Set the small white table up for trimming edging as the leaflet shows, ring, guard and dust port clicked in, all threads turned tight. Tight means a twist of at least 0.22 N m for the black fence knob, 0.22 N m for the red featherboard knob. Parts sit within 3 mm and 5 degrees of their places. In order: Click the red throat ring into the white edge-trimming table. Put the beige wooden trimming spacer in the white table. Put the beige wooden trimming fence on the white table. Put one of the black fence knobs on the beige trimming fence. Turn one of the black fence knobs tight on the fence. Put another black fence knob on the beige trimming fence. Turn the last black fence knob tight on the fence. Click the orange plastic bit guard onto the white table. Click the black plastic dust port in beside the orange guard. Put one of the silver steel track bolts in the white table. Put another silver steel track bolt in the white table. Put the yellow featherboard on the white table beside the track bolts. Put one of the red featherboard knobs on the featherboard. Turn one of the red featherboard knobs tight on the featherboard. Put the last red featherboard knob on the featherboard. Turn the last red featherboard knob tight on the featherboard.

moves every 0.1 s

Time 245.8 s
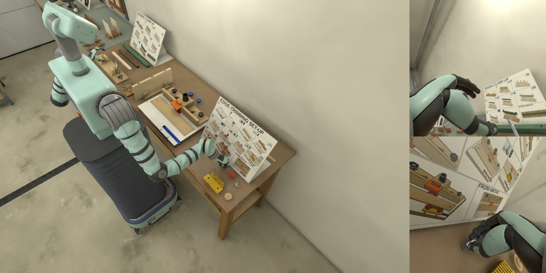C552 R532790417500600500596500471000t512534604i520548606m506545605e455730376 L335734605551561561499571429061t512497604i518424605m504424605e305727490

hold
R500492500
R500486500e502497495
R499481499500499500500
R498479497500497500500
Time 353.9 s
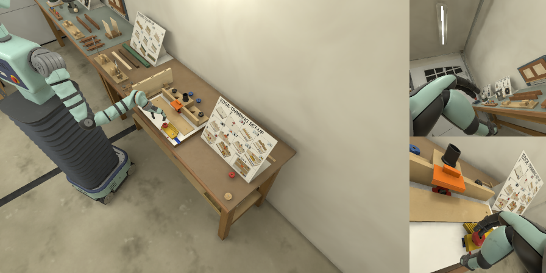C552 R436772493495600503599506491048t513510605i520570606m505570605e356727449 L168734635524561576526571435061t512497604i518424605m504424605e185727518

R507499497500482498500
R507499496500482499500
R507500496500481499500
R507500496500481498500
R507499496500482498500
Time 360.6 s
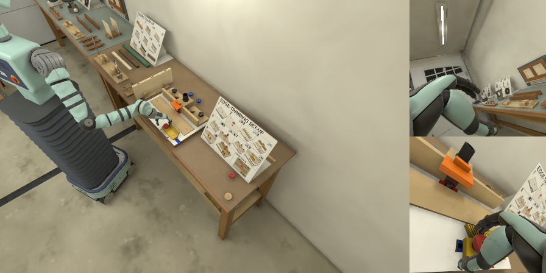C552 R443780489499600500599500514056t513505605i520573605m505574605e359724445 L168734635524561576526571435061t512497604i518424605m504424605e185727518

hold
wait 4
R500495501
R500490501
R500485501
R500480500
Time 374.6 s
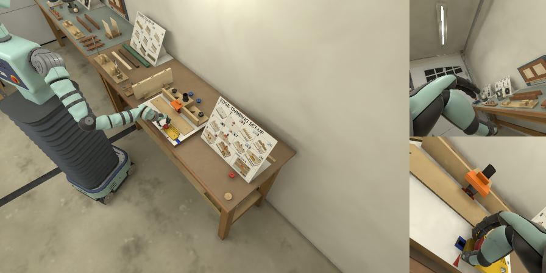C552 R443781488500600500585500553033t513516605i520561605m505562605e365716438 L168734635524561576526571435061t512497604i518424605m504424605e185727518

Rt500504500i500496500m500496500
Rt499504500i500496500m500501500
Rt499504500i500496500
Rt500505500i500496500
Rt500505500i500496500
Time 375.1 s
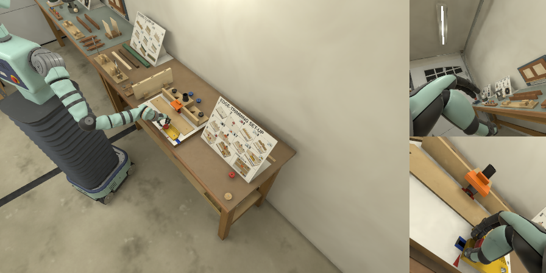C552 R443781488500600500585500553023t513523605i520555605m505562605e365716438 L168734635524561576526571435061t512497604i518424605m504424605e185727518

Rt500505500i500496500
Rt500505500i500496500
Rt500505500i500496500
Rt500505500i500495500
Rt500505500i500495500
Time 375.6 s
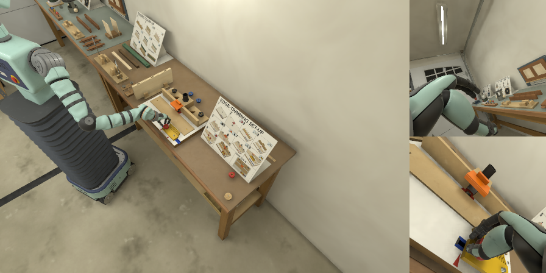C552 R443781488500600500585500553013t513530605i520549605m505562605e365716438 L168734635524561576526571435061t512497604i518424605m504424605e185727518

Rt500505500i500495500
Rt500505500i500495500
Rt500504498i500498499m500498499
Rt501515494i498493497m500491498
Rt500502500i500498500m500496501
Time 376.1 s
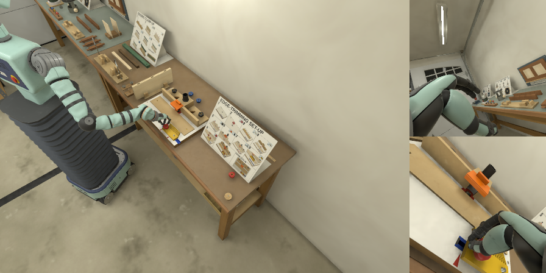C552 R443781488500600500585500553004t513536604i520544605m505561605e365716438 L168734635524561576526571435061t512497604i518424605m504424605e185727518

Rt500501500i500499500m500500501
Rt502508496i499494497m500498499
Rt502514493i498492496m500495497
Rt502513494
Rt503511495i498492497m500494498
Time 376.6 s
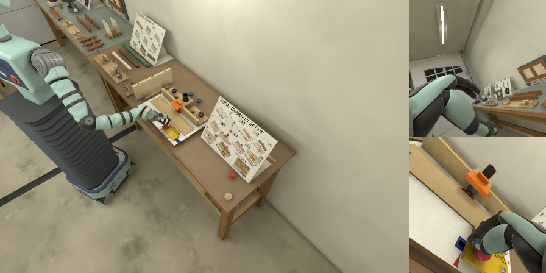C552 R443781489500600500585500553000t512542602i520543605m505557604e365716438 L168734635524561576526571435061t512497604i518424605m504424605e185727518

Rt503511495i497491497
Rt504512494i497491496m499493498
Rt504514492i497490495m499492497
Rt505516490i497489494m499491497
R499499500500506500500t505519487i496489494m499489495
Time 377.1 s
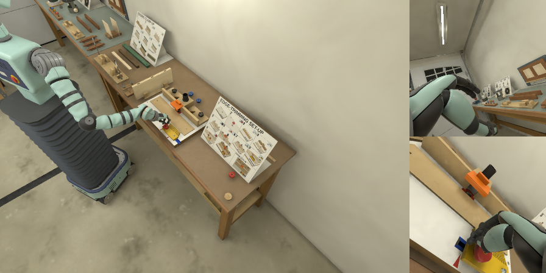C552 R443781489500600500585500553000t512550598i519536603m505555603e365716438 L169734635524561576526571435061t512497604i518424605m504424605e185727518

R499499500500517500500m499488495
R500499499499525500500t506517488i497489494
R500499498499528500500
R500499497499528500500
R500499496499528500500
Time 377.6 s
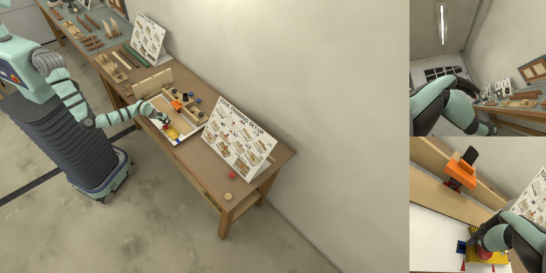C552 R443781490499600500599501514000t511551598i518535602m505556604e358727448 L168734635524561575526571434061t512497604i518424605m504424605e185727518

R499499495499523499500
R499500494499512499500
Rm499486494
R498499492t505511493i498493497m499490496
Rt503505498i500497498m499494498
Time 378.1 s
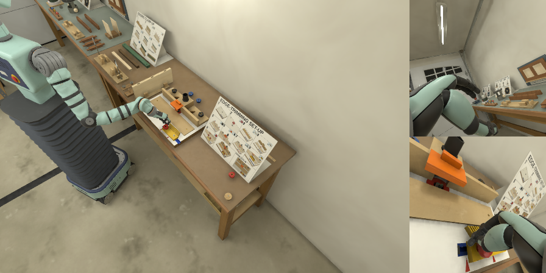C552 R443781490500600500600500495000t511551598i518535602m506556604e355730454 L169734635524561575526571434061t512497604i518424605m504424605e185727518

R499500493t502498503i501500499m499497499
Rt501494504i501503499m499499499
Rt500479507i502515503m499506501
Rt499463507i502530503m500514501
Rt500461505i502531502m500516501
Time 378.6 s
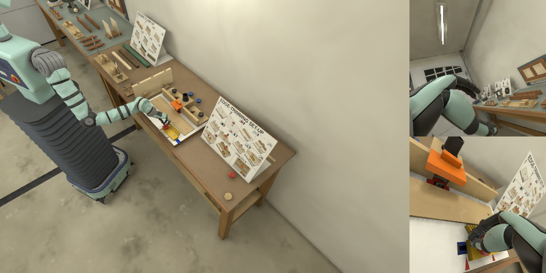C552 R443781490500600500600500495000t511541603i521544604m507560605e355730454 L168734635524561575526571434061t512497604i518424605m504424605e185727518

Rt500471500i501524499m499514500
Ri499512499m497508500
Rt501493499i498505500m497504500
Rt501497499m496501500
Rm497499500
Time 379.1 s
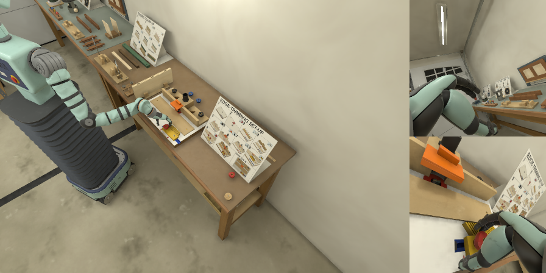C552 R443781488500600500600500494058t512505606i521574605m505578605e355730454 L169734635524561576526571435061t512497604i518424605m504424605e185727518

Rt501500499m498498500
Rm499497500
Rm500496500
Rm500496500
Rm500495500
Rm500495500
Rm501494500
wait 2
Rm500494499
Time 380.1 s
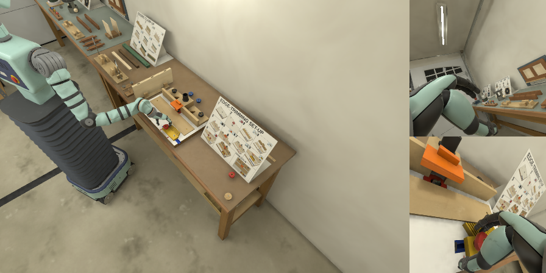C552 R443781488500600500600500494057t513505605i521574605m505576605e355730454 L169734635524561576526571435061t512497604i518424605m504424605e185727518

Rm500493499
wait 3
Rm500493500
hold
hold
R499496501m500492499
R499491501
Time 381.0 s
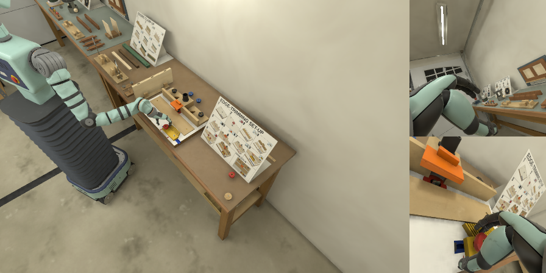C552 R443780488500600500600500494056t513505605i521574605m505574605e355730454 L169734635524561576526571435061t512497604i518424605m504424605e185727518

R499485501
R498479500m500493499
R498482500
R499491500m500501500
Rm500505501
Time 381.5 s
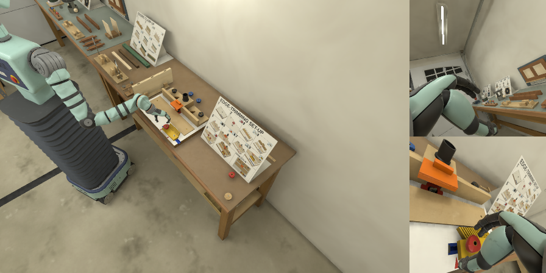C552 R443773488500600500600500494054t513505605i521574605m505569605e355730453 L168734635524561576526571435061t512497604i518424605m504424605e185727518

Rm500506501
R501499501
hold
hold
hold
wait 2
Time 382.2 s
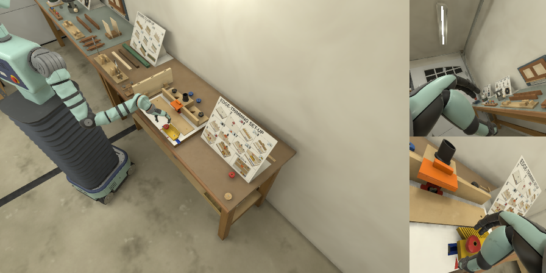C552 R443773488500600500600500494056t513505605i521574605m506573605e355730453 L168734635524561576526571435061t512497604i518424605m504424605e185727518

R501499500500496500500t500504500i499496501m500496500
R501499500500491500500t500508500i499494501
R500499500500487500500t500501500i500497500m500498500
R500499501500484500500t500506500i500497500m500496500
R500499500500482500500t500499500i500500499m500499500
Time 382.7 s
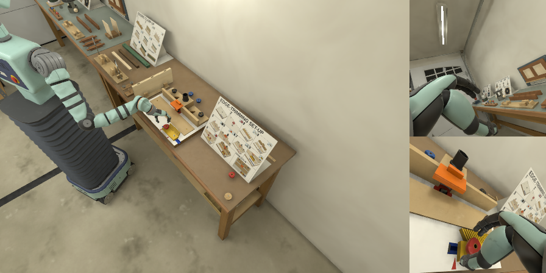C552 R443773489500600499599500516046t513511605i520569605m505569606e357727447 L168734635524561576526571435061t512497604i518424605m504424605e185727518

R500499500500482501500
R500499501500483501500i500501500m500501500
R501500501501484500500
R500503501501488500500
R500507500500492500500
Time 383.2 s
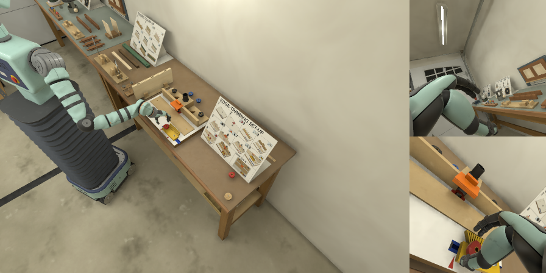C552 R443775488500600500590500543048t513509605i520570605m505569606e361720440 L168734635524561576526571435061t512497604i518424605m504424605e185727518

R500510501
R500512501
R500511501
R500508501
R500504500
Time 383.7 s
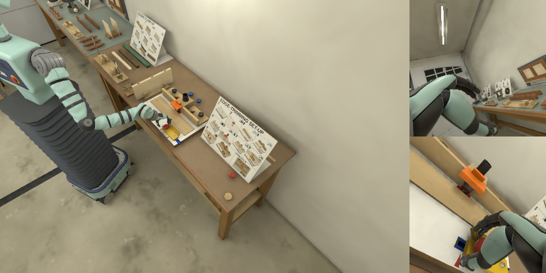C552 R443781488500600500590500544048t513509605i520570605m505569606e361721441 L168734635524561576526571435061t512497604i518424605m504424605e185727518

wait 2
Rt500502500i500497500m500497500
Rt500504500i500495500m500495500
Rt500504500i500495500m500495500
Rt500505500i500495500m500494500
Rt500504500i500495500m500494500
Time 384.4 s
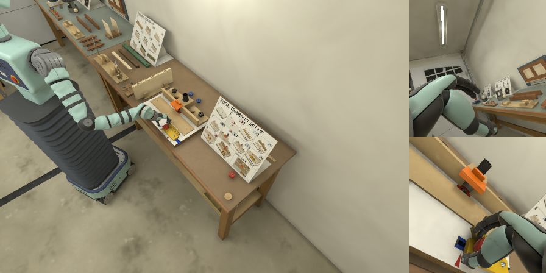C552 R443781488500600500590500544040t513512605i520565605m505565606e361721441 L168734635524561576526571435061t512497604i518424605m504424605e185727518

Rt500504500i500495500m500494500
Rt500505500i500495500m500500499
Rt500505500i500495500m500501499
Rt500505500i500495500
Rt500505500i500495500
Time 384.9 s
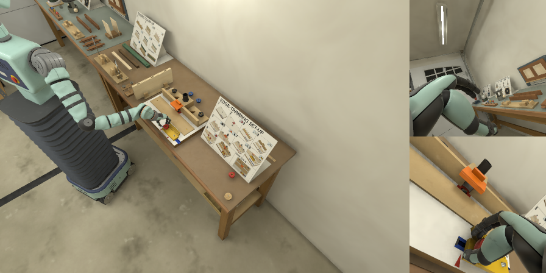C552 R443781488500600500590500544027t513520605i520557605m506563605e361721441 L168734635524561576526571435061t512497604i518424605m504424605e185727518

Rt500505500i500495500
Rt500505500i500495500
Rt500505500i500494500
Rt500505500i500494500
Rt500505500i500494500
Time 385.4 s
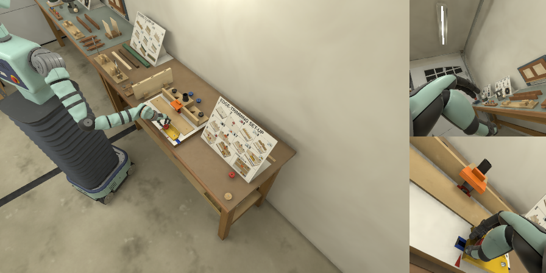C552 R443781488500600500590500544016t513527605i520549606m506563605e361721441 L168734635524561576526571435061t512497604i518424605m504424605e185727518

Rt500505500i500494500
Rt500505499i500495499
Rt500506499i500496499
hold
hold
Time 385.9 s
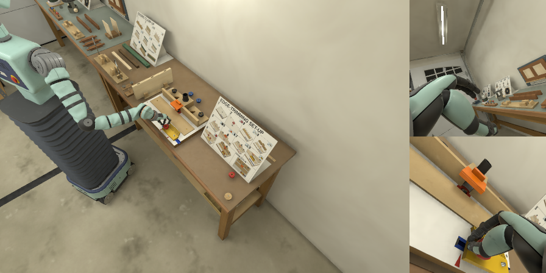C552 R443781488500600500590500544006t513534604i520542605m506563605e361721441 L168734635524561576526571435061t512497604i518424605m504424605e185727518

Ri499500500
Rt500507497i498496498m499496499
Rt502519491i497490496m499490497
Rt504529483i496484492m499484494
Rt504521488i496487494m500488496
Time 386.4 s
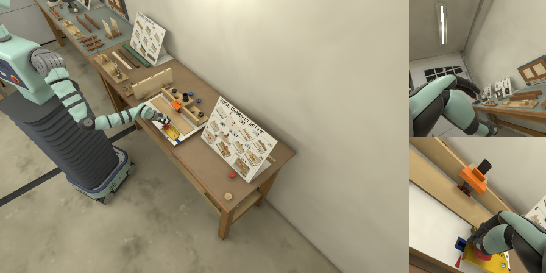C552 R443781489500600500590500544000t511548598i518537603m505556603e361721441 L169734635524561576526571435061t512497604i518424605m504424605e185727518

Rt504513492
Rt505515490i496488494m499489496
Rt505515490i496491495
Rt505516490m499487495
Ri496491494
hold
R500499499500502500500i497491495
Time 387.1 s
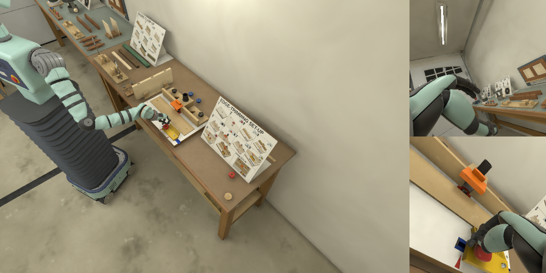C552 R443781489500600500590500545000t511551597i518534602m505556603e361721441 L169734635524561576526571435061t512497604i518424605m504424605e185727518

R500499499500512500500t502486508i502508504m500498502
R499499499500522500500
R499499499500527500500t502487506m500497501
R499500498499528500500m500494500
R500501497499528500500m499493499
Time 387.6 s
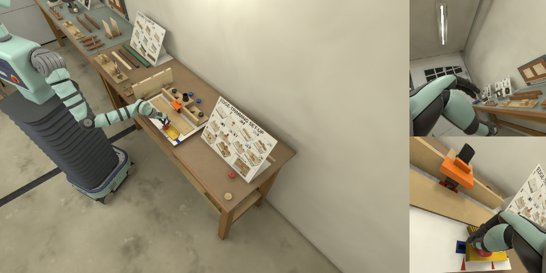C552 R443780490500600501599500514000t510541603i520541605m507557606e356729451 L168734635524561576526571434061t512497604i518424605m504424605e185727518

R500501496499527500500m499492499
R499501495499517501500m498491498
Rm498491498
Rm497490498
R500499498500500500500m498490498
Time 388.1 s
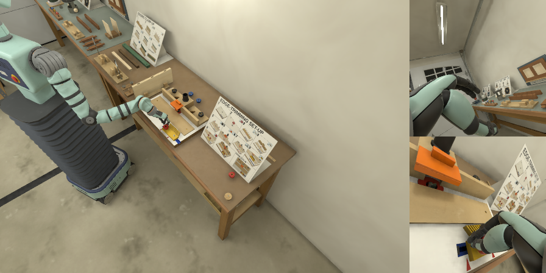C552 R443780490500600501599500485000t510540603i520540605m508554607e354733460 L169734635524561575526571434061t512497604i518424605m504424605e185727518

Rm498490498
Rm498491498
Rt503499500i500500499m498494498
Rt504512495i498494497m498490495
Rt505523488i497489495m498485492
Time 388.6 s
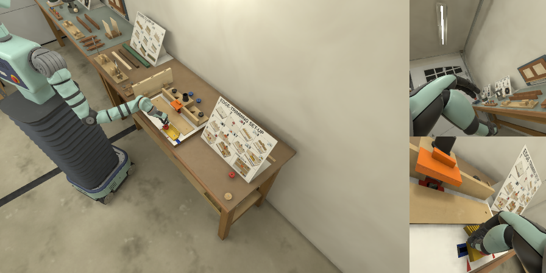C552 R443780491500600501599500485000t511540603i519539604m506548606e354733460 L169734635524561575526571434061t512497604i518424605m504424605e185727518

R499499496t504514493i499496498m499491494
Rt502489502i503515503m499506499
Rt503466503i504531503m499520500
Rt502464502i503530502m498524499
Rt501470500i500522499m498525499
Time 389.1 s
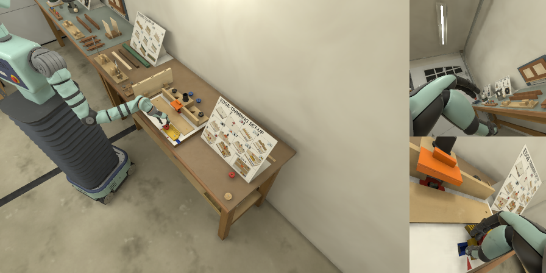C552 R443780490500600501599500485031t512519605i522563607m507562606e353733460 L168734635524561576526571434061t512497604i518424605m504424605e185727518

Rt500485499i499511498m497519498
Rm497512498
Rt500498500
Rm498502499
Rm500497500
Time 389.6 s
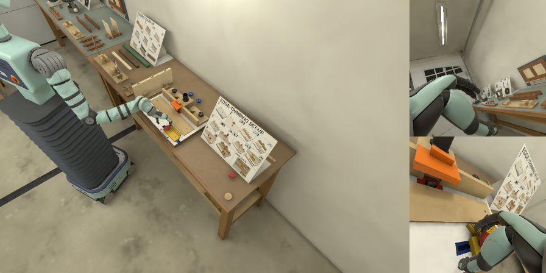C552 R443780489500600501599500485061t513504604i521574605m504582603e354733460 L169734635524561576526571435061t512497604i518424605m504424605e185727518

Rm501493501
Rm501492502
Rm501492502
Rm501493501
hold
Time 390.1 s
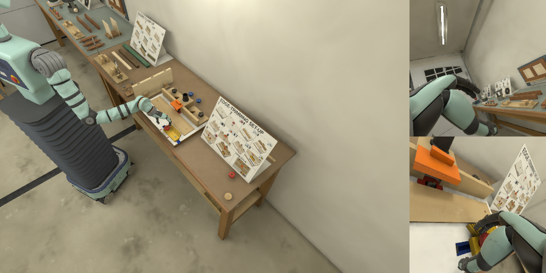C552 R443780490500600501599500485057t513504604i521574605m506574606e354733460 L168734635524561576526571435061t512497604i518424605m504424605e185727518

hold
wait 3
Rm499499500
R500495500
R500490500m499500500
R500484500
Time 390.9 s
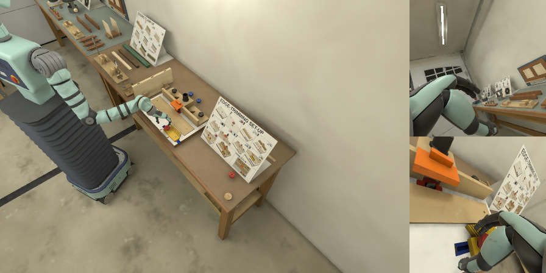C552 R443778490500600501599500485056t513504604i521574605m506572606e354733460 L168734635524561576526571435061t512497604i518424605m504424605e185727518

R500480500
R500484501m500501500
hold
Rm500501500
hold
hold
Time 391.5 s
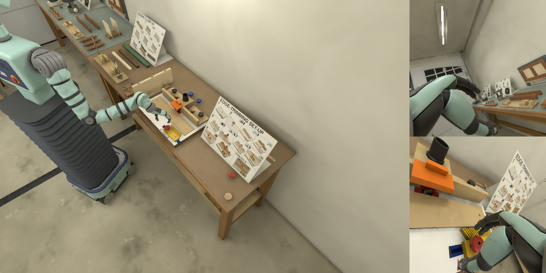C552 R443773490500600501599500485056t513504604i521574605m505573606e354733460 L168734635524561576526571435061t512497604i518424605m504424605e185727518

Rm500501500
hold
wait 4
R500499500500496500500t500505501i499497500m500497500
R500499499500491500500t500506500i499498500
R500499499500486500500t501518499i499492500m500492499
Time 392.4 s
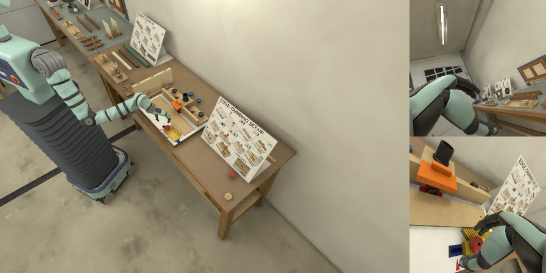C552 R443773489500600501600500491052t513508605i520572605m505572606e354732457 L168734635524561576526571435061t512497604i518424605m504424605e185727518

R500499499500484500500t500502500i500498500m500498500
R500500499500483500500t500497500i500499500
R500500499500482500500
R500500499500483500500
R500500499500484500500
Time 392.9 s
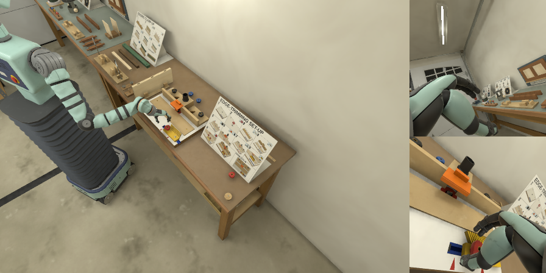C552 R443773489500600500596500526047t513509604i520569605m505569606e357727447 L168734635524561576526571435061t512497604i518424605m504424605e185727518

R500504499500488500500
R500508500500492500500
R500510500
R500512501
R500511501
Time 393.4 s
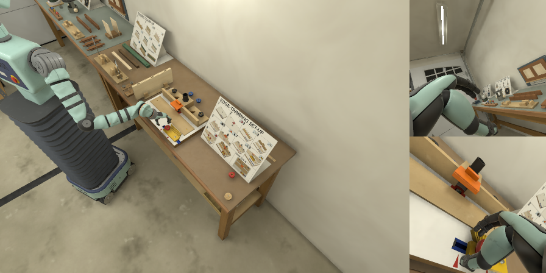C552 R443779488500600500593500536048t513509604i520569605m505570606e358725445 L168734635524561576526571435061t512497604i518424605m504424605e185727518

R500508501
hold
hold
hold
Rt500505500i500495500m500495500
hold
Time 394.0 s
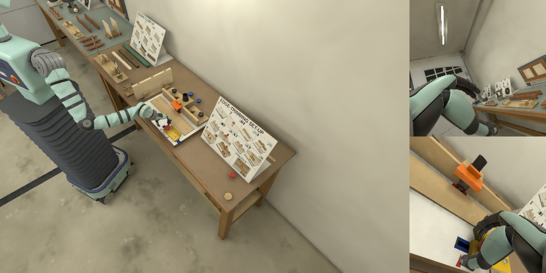C552 R443780488500600500593500536044t513511604i520567605m505567606e358725445 L168734635524561576526571435061t512497604i518424605m504424605e185727518

Rt500505500i500495500m500495500
Rt500504500i500495500m500494500
Rt500504500i500495500m500494500
Rt500504500i500495500m500494500
Rt500504500i500495500m500494500
